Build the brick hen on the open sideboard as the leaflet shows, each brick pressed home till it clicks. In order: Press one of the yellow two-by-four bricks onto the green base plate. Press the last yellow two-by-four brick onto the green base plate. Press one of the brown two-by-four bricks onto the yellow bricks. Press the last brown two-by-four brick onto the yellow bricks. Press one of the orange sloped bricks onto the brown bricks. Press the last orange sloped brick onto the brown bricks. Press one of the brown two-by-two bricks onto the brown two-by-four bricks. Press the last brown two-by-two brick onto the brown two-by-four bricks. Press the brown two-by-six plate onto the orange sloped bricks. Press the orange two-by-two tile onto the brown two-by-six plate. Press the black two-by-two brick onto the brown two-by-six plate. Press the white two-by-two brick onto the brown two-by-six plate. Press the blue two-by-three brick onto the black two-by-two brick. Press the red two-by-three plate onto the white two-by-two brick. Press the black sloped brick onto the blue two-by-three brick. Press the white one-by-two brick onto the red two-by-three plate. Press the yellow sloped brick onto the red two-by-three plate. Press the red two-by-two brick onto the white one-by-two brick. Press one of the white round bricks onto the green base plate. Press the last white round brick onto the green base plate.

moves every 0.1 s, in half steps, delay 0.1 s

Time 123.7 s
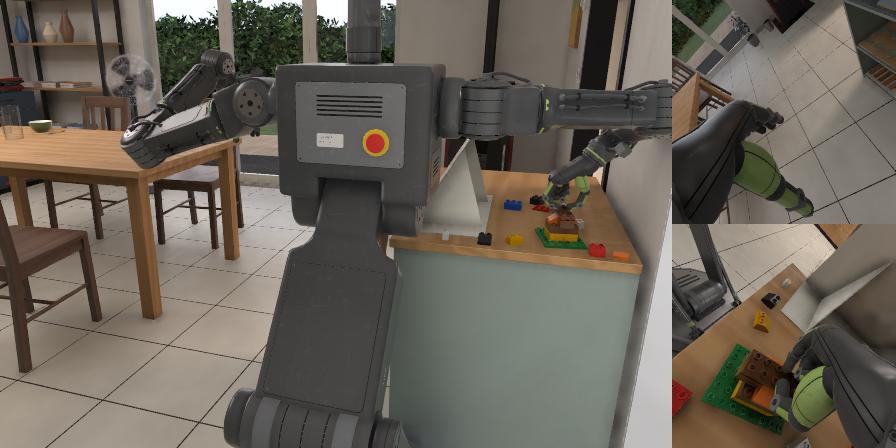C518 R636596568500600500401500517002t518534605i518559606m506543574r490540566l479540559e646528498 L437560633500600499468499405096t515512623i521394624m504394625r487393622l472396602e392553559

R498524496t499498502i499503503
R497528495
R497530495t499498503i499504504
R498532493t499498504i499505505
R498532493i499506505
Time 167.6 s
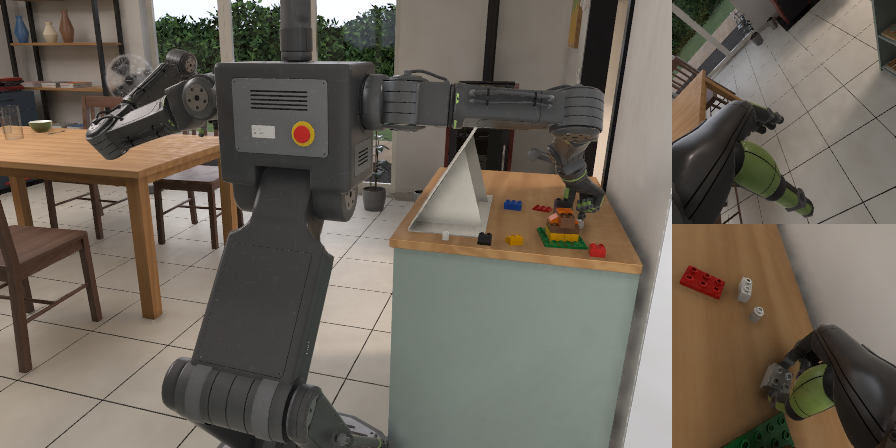C518 R655608591500600499583500556014t515526624i515567626m507544567r490540559l479540554e612530510 L408560658500600499466499406096t515512623i521394624m504394625r487393622l472396602e361552585

R499436492501512498500m500500497l500501498
R501426477500524500500m500501498r499501498
R504436459499532502500
R508454438500534500500
R505468426500534500500
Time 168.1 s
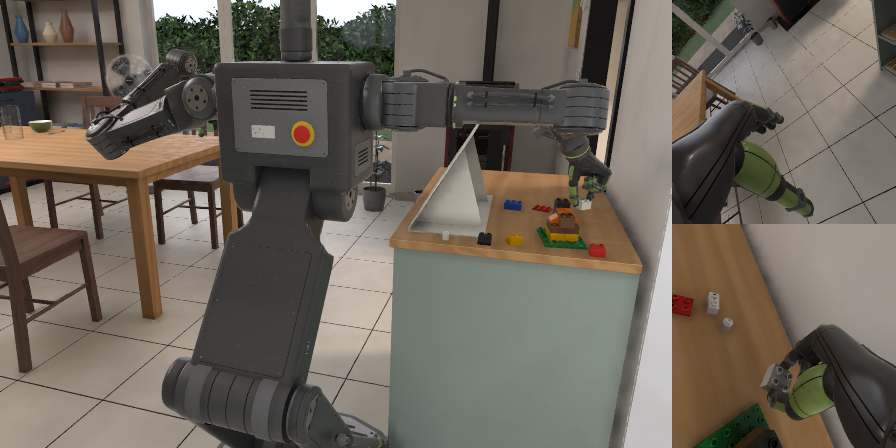C518 R656592585500600500592500538015t515526624i515566625m507544563r490542556l478541551e611528503 L408560658500600499466499406096t515512623i521394624m504394625r487393622l472396602e361552585

R497476419500534500500r500502499l500501499
R479478425500534500500
R455482439500534500500e483506455 Le500498500
R436482454499534502500
R428484468499532502500
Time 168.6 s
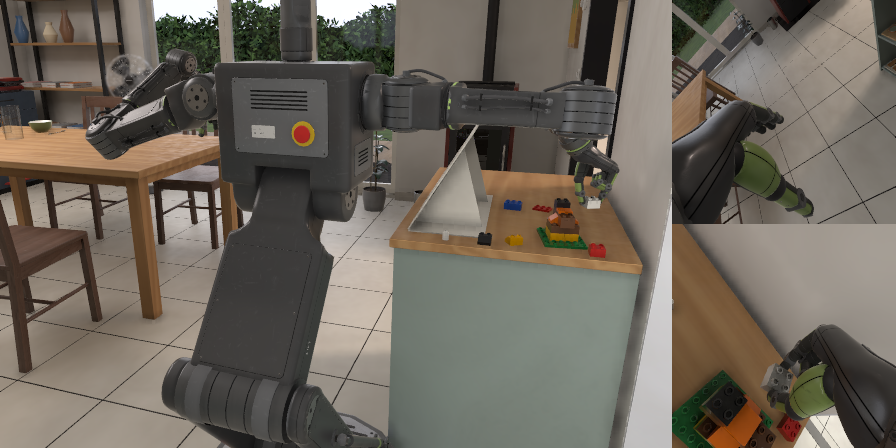C518 R650586565501600501600499507015t515526624i515566625m507545563r490543556l478542550e607527489 L408560658500600499466499406096t515512623i521394624m504394625r487393622l472396602e361552585

R433492475499530502500
R446504483499526502500
R467508490499518502500
R484506497
hold
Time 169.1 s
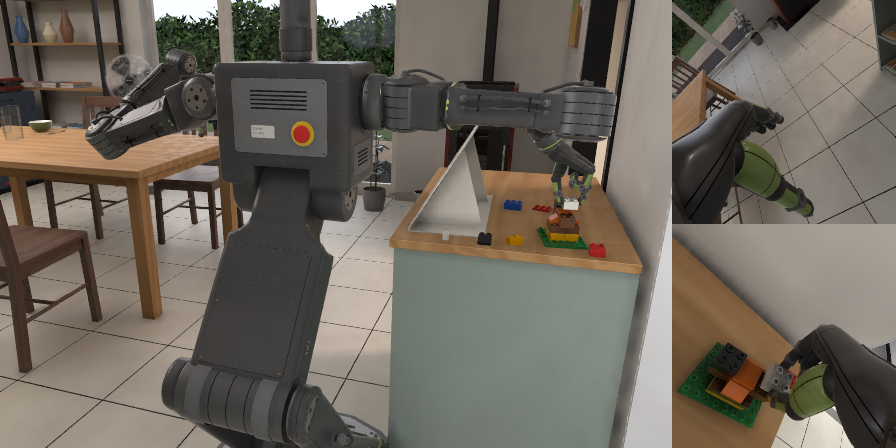C518 R637586560501600501599500484015t515526624i515566625m507545563r490543555l478542550e606528487 L407560658500600499466499406096t515512623i521394624m504394625r487393622l472396602e361552585

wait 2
R500498500
hold
R502506501500502500500
R502514501499502502500
R502514501
R500510500
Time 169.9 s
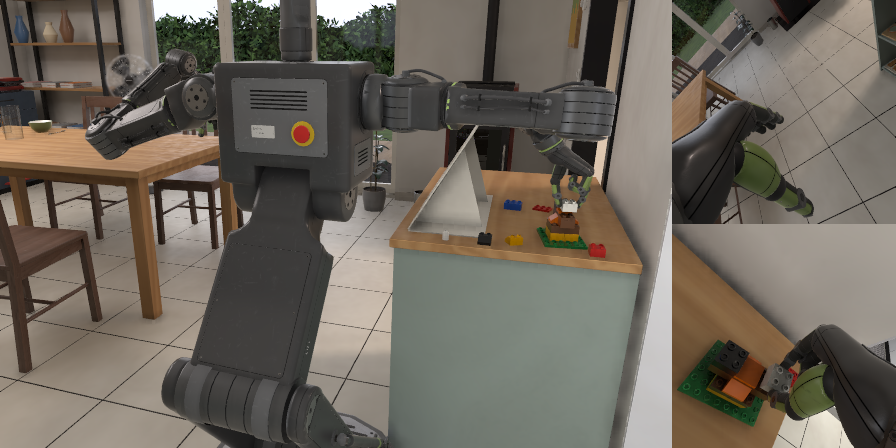C518 R636587560500600500599500483015t515526624i515566625m507545563r490543556l478542550e606528488 L407560658500600499466499406096t515512623i521394624m504394625r487393622l472396602e361552585

R500504500
hold
hold
R499500502
hold
R499500502
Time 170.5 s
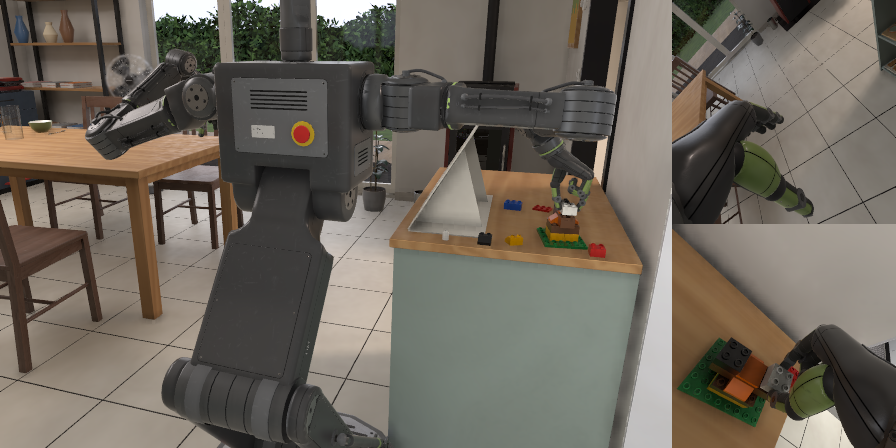C518 R637589560499600500599501483015t515526624i515566625m507545563r490543556l478542550e607528488 L408560658500600499466499406096t515512623i521394624m504394625r487393622l472396602e361552585

hold
R500500500
R500502500
R500504500
R500504500
